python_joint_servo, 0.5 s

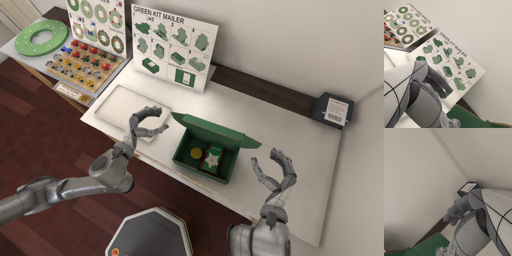R joints 1 32 -13 119 1 -36 111, 637 -289 196, 66 70 -26, 73 -69 0, 50, tips 13 18 134, 25 84 135, 7 84 135, -12 84 131. L joints 14 21 -47 116 -42 -65 145, 609 74 197, 77 -59 -26, -61 -79 0, 50, tips 13 -18 134, 25 -84 135, 6 -84 136, -11 -84 131. Torso joints 813. Base. Camera 423 -171 728, 35 23 -91, 46 -89 -4
right.servo_j([0.017, 0.555, -0.227, 2.075, 0.026, -0.622, 1.942])
right.gripper.move(0.050)
right.move_thumb(0.013, 0.018, 0.134)
right.move_index(0.025, 0.084, 0.135)
right.move_middle(0.007, 0.084, 0.135)
right.move_ring(-0.012, 0.084, 0.131)
left.servo_j([0.242, 0.367, -0.818, 2.033, -0.730, -1.140, 2.526])
left.gripper.move(0.050)
left.move_thumb(0.013, -0.018, 0.134)
left.move_index(0.025, -0.084, 0.135)
left.move_middle(0.006, -0.084, 0.136)
left.move_ring(-0.011, -0.084, 0.131)
torso.move(0.813)
base.move(0.000, 0.000, 0.000)

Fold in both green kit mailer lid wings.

right.servo_j([0.098, 0.458, -0.266, 1.985, -0.034, -0.632, 1.921])
right.gripper.move(0.042)
right.move_thumb(0.014, 0.024, 0.134)
right.move_index(0.025, 0.080, 0.135)
right.move_middle(0.007, 0.080, 0.135)
right.move_ring(-0.012, 0.079, 0.131)
left.servo_j([0.317, 0.296, -0.820, 1.882, -0.743, -1.104, 2.564])
left.gripper.move(0.041)
left.move_thumb(0.014, -0.024, 0.134)
left.move_index(0.025, -0.079, 0.135)
left.move_middle(0.006, -0.078, 0.136)
left.move_ring(-0.011, -0.079, 0.131)
